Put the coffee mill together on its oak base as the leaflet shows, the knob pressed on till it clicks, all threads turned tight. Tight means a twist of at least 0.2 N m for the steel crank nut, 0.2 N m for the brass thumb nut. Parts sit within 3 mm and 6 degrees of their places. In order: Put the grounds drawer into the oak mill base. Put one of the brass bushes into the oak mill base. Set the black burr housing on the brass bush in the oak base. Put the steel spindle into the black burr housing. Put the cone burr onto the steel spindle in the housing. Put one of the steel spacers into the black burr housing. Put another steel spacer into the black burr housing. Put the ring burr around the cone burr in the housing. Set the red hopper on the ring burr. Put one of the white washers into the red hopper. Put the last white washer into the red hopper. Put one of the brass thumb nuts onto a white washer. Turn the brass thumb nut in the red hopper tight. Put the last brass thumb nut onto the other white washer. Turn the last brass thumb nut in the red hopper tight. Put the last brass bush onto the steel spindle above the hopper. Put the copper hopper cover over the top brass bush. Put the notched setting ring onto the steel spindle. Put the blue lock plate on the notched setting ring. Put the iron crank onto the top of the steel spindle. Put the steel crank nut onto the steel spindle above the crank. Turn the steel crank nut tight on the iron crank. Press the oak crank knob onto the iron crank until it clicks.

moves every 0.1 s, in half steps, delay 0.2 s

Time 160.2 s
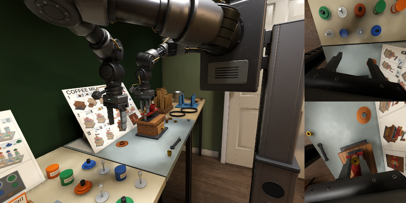C511 R487553449500600501420499560024e530457484 L461550386500600500427500568076e451455332

R500502500500618500500e500516504
R500502500500618500500e501502503
R500502500500618500500e500500500
R500502500500616500500e500502500
R500502500500616500500e500504500
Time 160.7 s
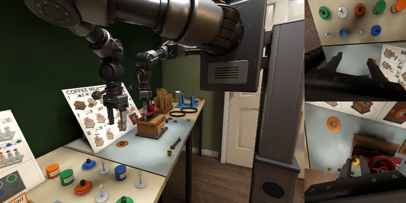C511 R487554449500600500512500599024e530462485 L461550386500600500427500568076e451455332

R500502500500616500500e500500500
R500502500500618500500e501500503
R500502500500618500500e501500503
R500502500500616500500e501500503
R500502500500616500500e501504503
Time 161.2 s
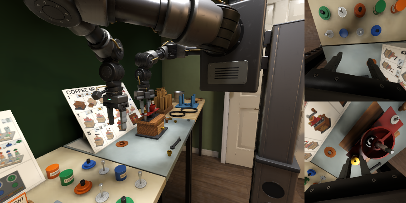C511 R487554449500600500592500539024e530462486 L461550386500600500427500568076e451455332

R500502500500616500500e501502503
R500502500500616500500e501502503
R500502500500616500500e500502500
R500504500500616500500e500502500
R500504500500616500500e500508504
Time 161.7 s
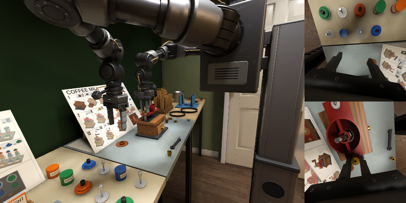C511 R487554449500600500580500440024e530462486 L461550386500600500427500568076e451455332

R500504500500616500500e500502500
R500504500500616500500
R500504500500610500500e500518507
R500504500500570500500
R500504500500528500500
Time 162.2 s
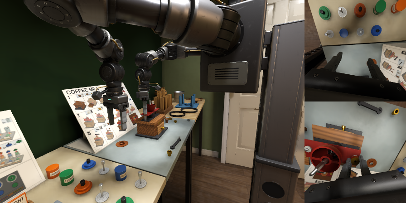C511 R487554449500600500489500401024e530463486 L461550386500600500427500568076e451455332

hold
hold
R500502500500498500510
R500502500500498500508
hold
R500502500500500500500
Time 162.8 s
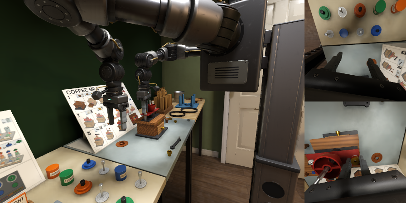C511 R487554449500600500468500405024e530465487 L461550386500600500427500568076e451455332

R500500500500492500500
R502500501500450500500
R502500501500406500500
R500498500500382500500e501464491
R500498500500378500500
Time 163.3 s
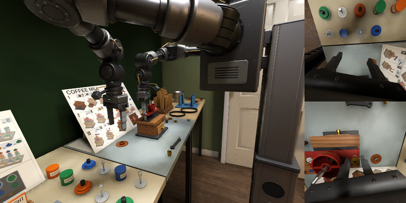C511 R487554449500600500481500402032e530465487 L461550386500600500427500568076e451455332

R500498500500378500500
R500500500500376500500
R502500501500378500500
R502500501500378500500e501480491
R500500500500378500500e499496497
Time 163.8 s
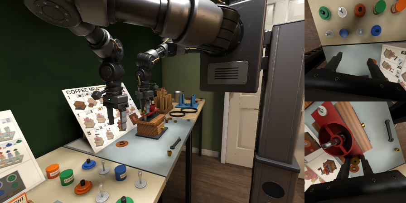C511 R487554449500600500578500438032e530457483 L461550386500600500427500568076e451455332

R500500500500378500500e500500500
R500500500500378500500e501502503
R500500500500376500500e500500500
R500500500500378500500e500500500
R502500501500376500500e500500500
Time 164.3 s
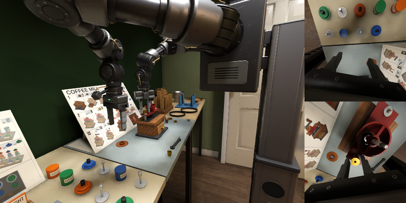C511 R487554449500600500591500542032e530454482 L461550386500600500427500568076e451455332

R502500501500376500500e502494501
R500498500500378500500e502494501
R500500500500378500500e500500500
R500500500500378500500e500508504
R500500500500376500500e501502503
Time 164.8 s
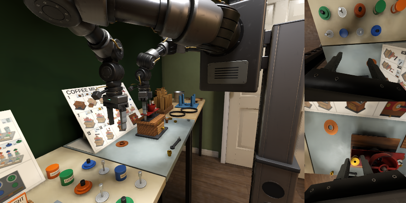C511 R487554449500600501503499600032e530454482 L461550386500600500427500568076e451455332

R500500500500376500500e500500500
R500500500500378500500e500500500
R500500500500378500500e500498500
R500500500500376500500e500498500
R502498501500376500500e501500503
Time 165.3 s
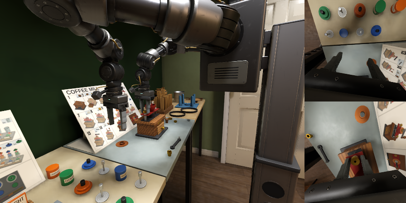C511 R487554449500600501412500548032e530454482 L461550386500600500427500568076e451455332

R502500501500378500500
R500500500500386500483
R501498498500424500500
hold
hold
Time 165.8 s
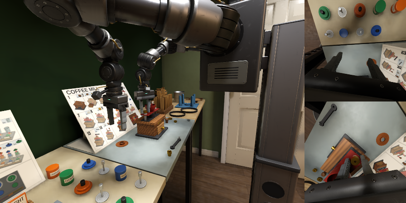C511 R487554449499600500417499444032e530452481 L461550386500600500427500568076e451455332

R500500500500508500500
R500500500500550500500
R500500500500594500500
R500500500498618499500
R500500500498624499500
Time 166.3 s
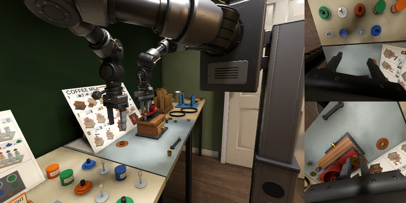C511 R487554449499600500416500445023e530452481 L461550386500600500427500568076e451455332

R500500500500622500500
R500500500500624500500
R500500500500624500500
R500500500500622500500e500518507
R500500500500622500500e500502500
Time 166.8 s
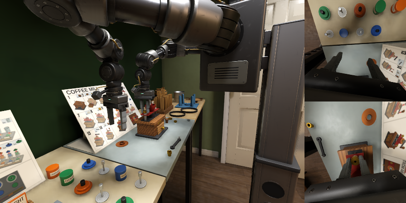C511 R487554449500600500413500549023e530460485 L461550386500600500427500568076e451455332

R500500500500622500500e500498500
R500500500502624501490e500498500
R500500500500622500500e499498497
R500500500500624500500e500502500
R500500500500624500500e499502497
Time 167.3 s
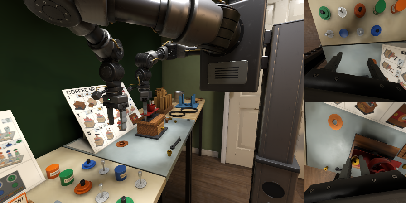C511 R487554449500600500504500600023e530463486 L461550386500600500427500568076e451455332

R500500500500624500500e500502500
R500500500500624500500e500502500
R500500500500624500500e500498500
R500500500500624500500e500496500
R500500500500624500500e500502500
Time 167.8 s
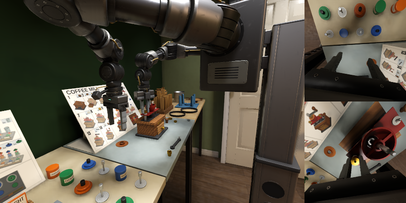C511 R487554449500600500591500541023e530463486 L461550386500600500427500568076e451455332

R500500500500622500500e500500500
R500500500500624500500e500500500
R500500500500624500500e500502500
R500500500500624500500e500500500
R500500500500624500500e500506500
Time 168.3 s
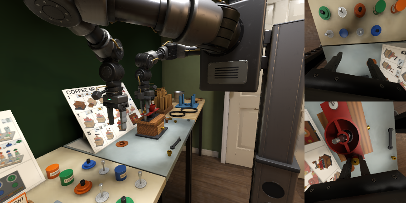C511 R487554449500600500578500437023e530463486 L461550386500600500427500568076e451455332

R500500500500624500500
R500500500500616500500e500508507
R500500500500574500500
R500500500500528500500
hold
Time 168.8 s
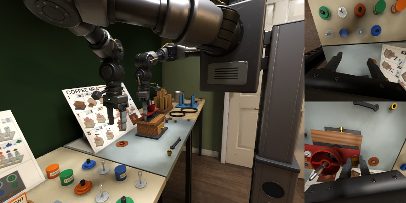C511 R487554449500600500479500402023e530465487 L461550386500600500427500568076e451455332

hold
R500500500500500500510
hold
hold
hold
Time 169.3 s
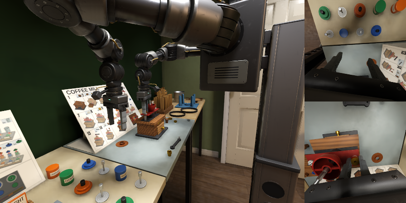C511 R487554449500600500467500406028e530465486 L461550386500600500427500568076e451455332

R502500501500492500500
R502500501500450500500
R500500500500406500500e500474493
R500500500500382500500
R500500500500378500500e501460487
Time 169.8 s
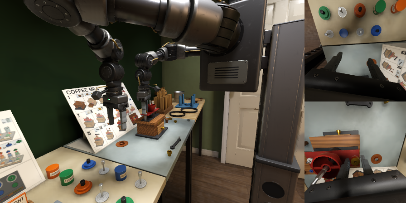C511 R487554449500600500480500402033e530464486 L461550386500600500427500568076e451455332

R500500500498378499500
R502498501500378500500
R503498499500376500500e500486493
R500498500500376500500e499496497
R500500500500376500500e500500500
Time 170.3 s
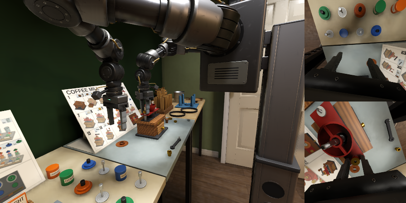C511 R487554449500600500577500436033e530455483 L461550386500600500427500568076e451455332

R500502500500378500500e501494498
R500500500500376500500e500500500
R500498500500378500500e500500500
R502500501500378500500e501502503
R502500501500376500500e500500500
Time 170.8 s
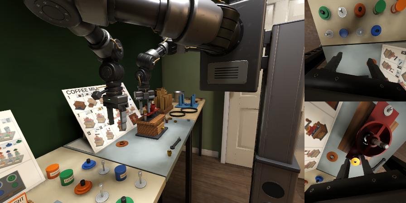C511 R487554449500600500591500541033e530454482 L461550386500600500427500568076e451455332

R500500500500376500500e500500500
R500500500500378500500e500500500
R500500500500378500500e500500500
R500500500500378500500e500500500
R500500500500376500500e501500503
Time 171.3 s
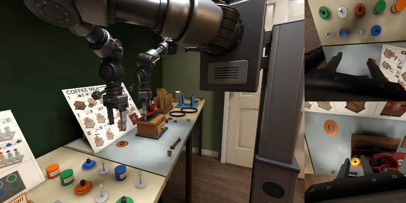C511 R487554449500600500504500600033e530455482 L461550386500600500427500568076e451455332

R500500500500378500500e502494501
R502500501500376500500e501500503
R502500501500376500500e501502503
R500498500500378500500e501502505
R499498502500378500500
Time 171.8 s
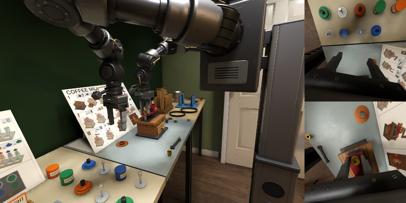C511 R487555449500600501412499548033e530454482 L461550386500600500427500568076e451455332

R500500500500376500500
R501500498500386500483
R501500498500426500500
hold
hold
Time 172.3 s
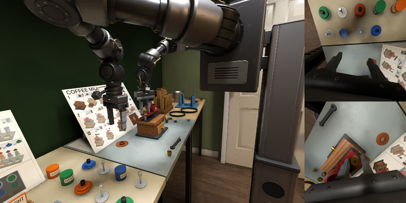C511 R487554449499600500416499445033e530451480 L461550386500600500427500568076e451455332

hold
R500500500500500500500
R500500500500508500500
R500500500500550500500
R499500502500594500500
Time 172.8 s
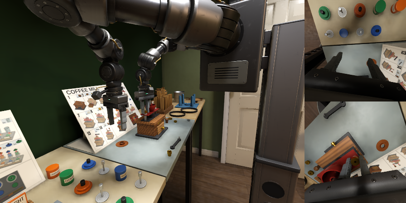C511 R487554449499600500424500435024e530450479 L461550386500600500427500568076e451455332

R499500502500618500500
R499500502500624500500
R500500500500624500500
R500500500500622500500
R502500501499622502500
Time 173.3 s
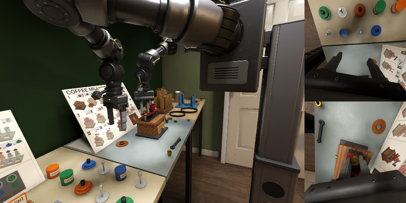C511 R487554449500600501400500507024e530456483 L461550386500600500427500568076e451455332

R502500501499622502500e502524513
R502500501500624500500
R502500501500622500500e500504500
R502500501500624500500e499496497
R502500501500624500500e499498495
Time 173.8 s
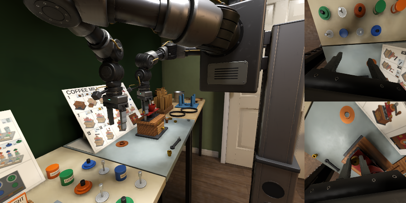C511 R487555449500600500462500592024e530463486 L461550386500600500427500568076e451455332

R502500501500624500500e500500500
R502500501500624500500e500502500
R500500500500624500500e499502497
R500500500500624500500e500498500
R500500500500624500500e499502497
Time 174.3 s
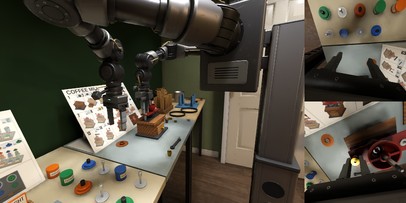C511 R487555449500600500566500576024e530463486 L461550386500600500427500568076e451455332

R500500500500624500500e500502500
R500500500500624500500e501496503
R500500500500624500500e500502500
R500500500500622500500e500502500
R500500500500622500500e501496503
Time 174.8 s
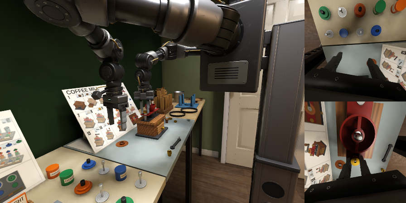C511 R487555449500600500597500474024e530463486 L461550386500600500427500568076e451455332

R500500500499624502500e501502505
R500500500500624500500e500502500
R500500500500624500500
R500500500500616500500e500518507
R500500500499576502500
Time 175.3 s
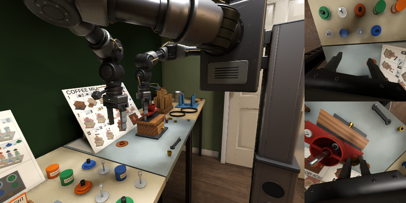C511 R487555449500600500521500402024e530463486 L461550386500600500427500568076e451455332

hold
R500500500500504500500
R500500500500500500490
hold
hold
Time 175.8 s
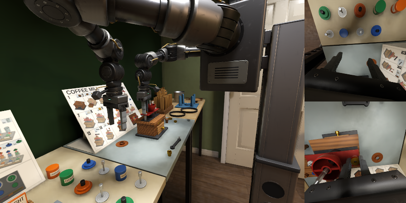C511 R487555449500600500466500406023e530466487 L461550386500600500427500568076e451455332

hold
hold
R500500500500500500510
R500500500500500500509
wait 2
R502500501500474500500
R502500501500426500500
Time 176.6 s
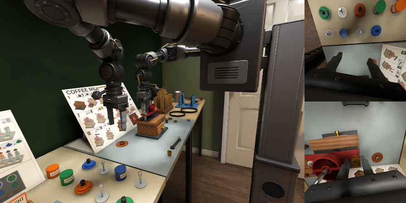C511 R487555449500600500466500406033e530466487 L461550386500600500427500568076e451455332

R500500500500392500500e499470490
R500498500500378500500
R501498498500378500500
R500500500500376500500e499468486
R500500500500378500500
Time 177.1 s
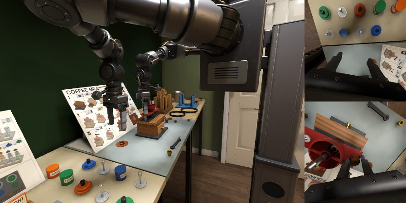C511 R487555449500600500532500405032e530461485 L461550386500600500427500568076e451455332

R502498501500378500500e500478488
R502500501500378500500e500492496
R501500503500376500500e499498497
R500500500500378500500e499498497
R500498500500376500500e500500500
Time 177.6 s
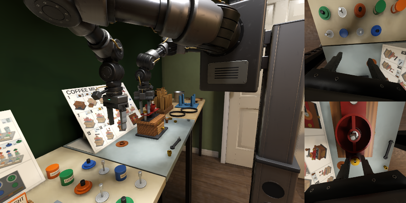C511 R487555449500600500599500486032e530455482 L461550386500600500427500568076e451455332

R500500500500376500500e501502503
R500500500500376500500e500500500
R500500500500378500500e500500500
R500500500500378500500e501502503
R502500501500376500500
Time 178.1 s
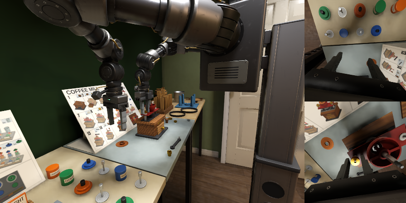C511 R487555449501600500557499582032e530455482 L461550386500600500427500568076e451455332

R502500501500378500500e502494501
R500498500500376500500e501502503
R500500500500376500500e501502505
R500500500500376500500e501500503
R500500500500376500500e501500503
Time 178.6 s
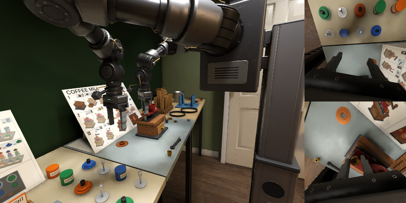C511 R487555449500600501452499588032e530455482 L461550386500600500427500568076e451455332

R500500500498378499500e501502503
R500498500500378500500e501500503
R500498500500378500500e500498500
R500500500500378500500
R500502500500402500483
